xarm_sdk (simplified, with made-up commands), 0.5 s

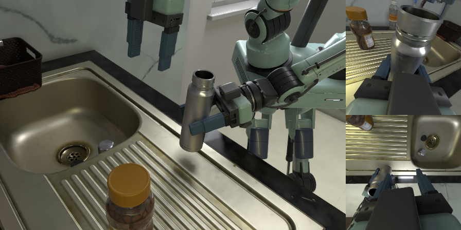R 254 -529 1016, 4 -9 -100, -63 -77 5, 66. L 285 -437 888, 18 -94 -30, -98 -19 0, 59. Camera 740 -529 1235, -80 9 -59, 7 100 7
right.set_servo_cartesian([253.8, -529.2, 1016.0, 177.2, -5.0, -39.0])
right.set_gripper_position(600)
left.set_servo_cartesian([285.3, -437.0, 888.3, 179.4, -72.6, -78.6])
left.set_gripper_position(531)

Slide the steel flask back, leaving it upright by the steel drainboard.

right.set_servo_cartesian([282.4, -421.8, 1037.6, 180.2, -8.4, -86.5])
left.set_servo_cartesian([285.4, -436.5, 888.9, 179.6, -72.7, -78.8])
left.set_gripper_position(449)
